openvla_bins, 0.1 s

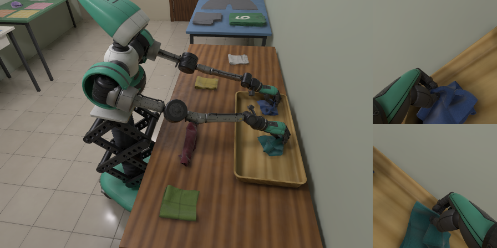R 453 69 1206, 42 70 58, 91 -29 -30, 0, tips 16 42 123, 21 57 125, 4 57 125, -13 52 122, -27 54 109. L 494 -109 1411, 41 72 56, -90 22 38, 0, tips 15 -42 123, 21 -55 126, 3 -54 125, -13 -49 122, -28 -50 109. Base. Camera 1680, -3 -75 -66

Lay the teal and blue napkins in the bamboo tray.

128 129 128 128 129 128 0 128 127 128 128 128 128 128 128 128 128 128 128 128 128 128 128 129 128 128 128 128 0 128 128 128 128 127 128 128 128 128 128 127 128 128 127 128 128 128 128
